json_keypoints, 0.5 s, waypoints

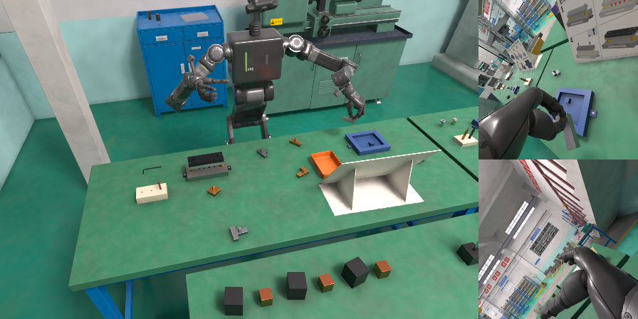R 522 -280 477, 56 82 13, 81 -57 11, 96, tips 15 -12 123, 21 106 124, 4 106 125, -13 107 122, -28 104 102. L 440 416 171, -8 6 -99, -68 -74 1, 3, tips 15 -37 124, 24 -54 125, 5 -58 125, -10 -40 61, -20 -38 55. Base. Camera 1675 -439 1081, -74 15 -65, 21 98 -2
{"right": {"points": [455.4, -378.1, 460.5, 475.0, -246.6, 470.4, 569.5, -312.8, 482.8], "thumb": [14.9, -12.0, 123.1], "index": [21.1, 105.7, 124.2], "middle": [3.9, 106.3, 125.3], "ring": [-12.6, 106.7, 121.6], "little": [-28.1, 104.4, 102.2]}, "left": {"points": [450.0, 408.4, 290.1, 432.2, 407.0, 170.8, 448.1, 424.2, 170.6], "thumb": [14.9, -37.4, 123.9], "index": [24.4, -53.7, 125.4], "middle": [5.2, -58.0, 125.1], "ring": [-9.6, -40.0, 60.7], "little": [-20.4, -38.0, 54.6]}, "base": [0.0, 0.0, 0.000]}

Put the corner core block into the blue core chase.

{"right": {"points": [455.3, -378.2, 460.5, 474.9, -246.7, 470.4, 569.3, -312.9, 482.9]}, "left": {"points": [472.1, 468.2, 289.4, 453.7, 462.1, 170.6, 461.2, 480.6, 170.2], "thumb": [16.4, -52.7, 118.8], "index": [22.2, -45.8, 122.3], "middle": [5.2, -50.7, 121.7], "ring": [-9.8, -40.2, 60.6], "little": [-19.9, -38.5, 54.6]}, "base": [0.0, -0.2, 0.000]}
